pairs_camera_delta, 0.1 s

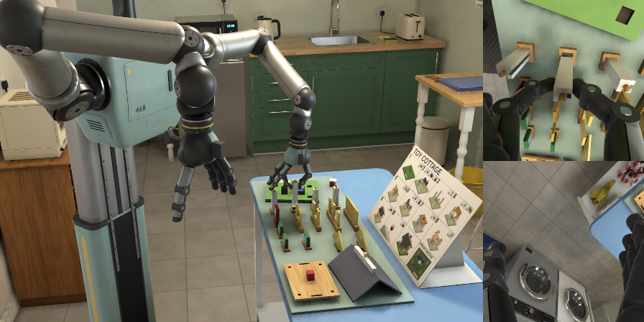R -79 76 1061, 2 92 39, 57 -33 75, 126, tips 0 -75 145, 23 74 147, 0 74 147, -23 74 147. L 190 85 1866, -4 93 38, 99 -2 14, 12, tips 0 16 144, 23 -88 140, 0 -14 146, -23 -89 140. Base. Camera 1722, -3 -92 -39

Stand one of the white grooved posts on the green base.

R: position x=+0 y=+0 z=+0 rotation rx=+0.0 ry=+0.0 rz=-0.1 | L: position x=+4 y=-13 z=-1 rotation rx=-0.3 ry=-10.2 rz=-4.2 grip=-12 thumb thumb_x=+0 thumb_y=-11 thumb_z=-4 index index_x=+0 index_y=+7 index_z=+4 middle middle_x=+0 middle_y=+16 middle_z=-7 ring ring_x=+0 ring_y=+5 ring_z=+3 | base forward=+0 left=+0 turn_left=+0.0
